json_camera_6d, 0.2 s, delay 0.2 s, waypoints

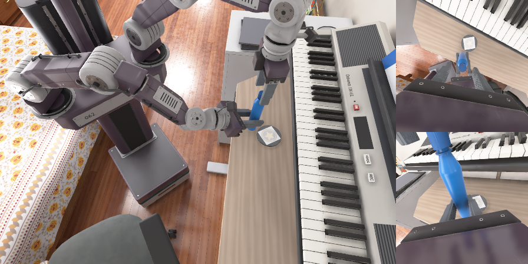R 200 -47 804, 84 -4 54, 35 81 -48, 32. L 187 -118 679, 3 50 87, 4 87 -50, 60. Camera 762, -3 -50 -87
{"right": {"position": [0.200, -0.047, 0.804], "rotation": [0.414, -0.589, -0.694, 0.347, 0.807, -0.478], "gripper": 0.032}, "left": {"position": [0.187, -0.118, 0.679], "rotation": [0.999, -0.047, -0.004, 0.038, 0.867, -0.497], "gripper": 0.060}}

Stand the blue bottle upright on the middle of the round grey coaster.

{"right": {"position": [0.200, -0.047, 0.804], "rotation": [0.417, -0.592, -0.690, 0.348, 0.805, -0.481], "gripper": 0.023}, "left": {"position": [0.138, -0.167, 0.659], "rotation": [0.999, -0.054, 0.003, 0.048, 0.865, -0.499], "gripper": 0.060}}
